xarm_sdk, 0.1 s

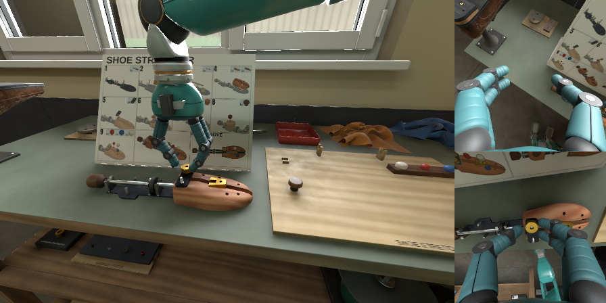R 510 37 74, -2 0 -100, -28 -96 0, 25, tips 0 -22 145, 12 21 147, -12 20 147. L 507 349 259, 60 16 -79, 26 -97 0, 69, tips 0 44 145, 12 -43 147, -12 -43 147. Base. Head -7 28. Camera 197 -11 253, 88 -11 -46, -12 -99 0
right.set_servo_cartesian([509.5, 36.6, 73.7, 179.9, 0.9, -16.0])
right.set_gripper_position(168)
right.move_thumb(0.0, -21.6, 145.3)
right.move_index(11.5, 20.6, 147.0)
right.move_middle(-11.5, 20.2, 146.9)
left.set_servo_cartesian([506.6, 349.0, 259.2, 179.9, -38.3, 15.0])
left.set_gripper_position(468)
left.move_thumb(0.0, 43.9, 145.5)
left.move_index(11.5, -42.6, 146.7)
left.move_middle(-11.5, -42.5, 146.6)
base.move(0.0, 0.0, 0.0)
head.move(-7.0, 27.5)

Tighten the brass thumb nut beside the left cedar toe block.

right.set_servo_cartesian([508.7, 36.9, 73.6, 180.3, 0.9, 11.0])
right.set_gripper_position(166)
right.move_thumb(0.0, -21.3, 146.1)
right.move_index(11.5, 20.7, 147.0)
right.move_middle(-11.5, 20.1, 146.9)
left.set_servo_cartesian([506.6, 348.8, 259.1, 179.9, -38.3, 15.0])
left.set_gripper_position(470)
left.move_index(11.5, -42.7, 146.7)
left.move_middle(-11.5, -42.9, 146.7)
head.move(-6.9, 27.5)
